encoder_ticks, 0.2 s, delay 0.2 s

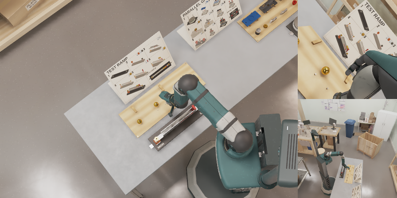R joints 50 69 110 -36 -5, 386 -366 127, -3 -4 -100, 69 -72 1, 31, tips 15 15 124, 15 79 125, 6 44 74. Torso joints 975. Base. Camera 360 371 2363, 6 -32 -95, -100 5 -8
2613,2832,3296,1639,1996,31,15,15,124,15,79,125,6,44,74,975,0,0,2048

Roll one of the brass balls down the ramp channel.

2568,2931,3103,1738,2027,31,15,15,124,15,79,125,6,43,74,975,0,0,2048
